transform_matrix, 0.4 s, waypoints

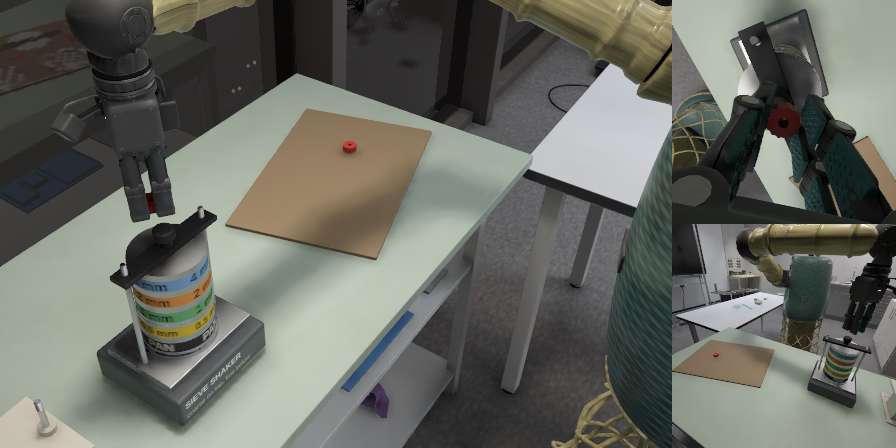R 749 205 307, -2 -1 -100, 65 -76 0, 25. Base. Camera 274 795 860, 28 -72 -64, -93 -37 1
matrix: 0.761 0.648 -0.015 0.749 0.648 -0.762 -0.007 0.205 -0.016 -0.004 -1.000 0.307; gripper: 0.025
base: 0.000 0.000 0.000

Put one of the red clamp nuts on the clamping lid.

matrix: 0.660 0.752 -0.001 0.755 0.752 -0.660 -0.003 0.267 -0.003 0.001 -1.000 0.310; gripper: 0.020
